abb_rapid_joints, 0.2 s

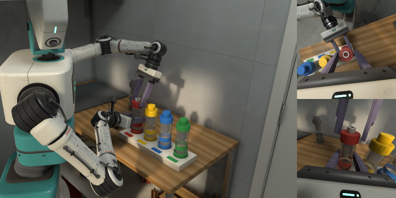R joints 36 4 -82 107 -21 -62 -120, 426 209 946, 73 61 -31, 64 -77 0, 50. L joints 98 43 -90 88 -63 104 -110, 418 203 1032, -37 -13 -92, -35 94 0, 66. Torso joints 385. Camera 187 -981 1547, 21 90 -38, 98 -22 4
T_ROB_R: MoveAbsJ [36.3,3.7,-82.2,107.5,-21.0,-61.5,-119.7], vmax, fine, tool0;
T_ROB_R: g_MoveTo 50.5;
T_ROB_L: MoveAbsJ [97.5,42.8,-90.2,88.0,-63.0,104.1,-110.4], vmax, fine, tool0;
T_ROB_L: g_MoveTo 65.8;
Set_torso [385.2];

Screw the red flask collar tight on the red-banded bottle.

T_ROB_R: MoveAbsJ [36.2,3.7,-82.2,107.5,-21.0,-61.6,-119.7], vmax, fine, tool0;
T_ROB_R: g_MoveTo 38.4;
T_ROB_L: MoveAbsJ [99.7,45.4,-90.1,97.5,-68.8,100.1,-105.1], vmax, fine, tool0;
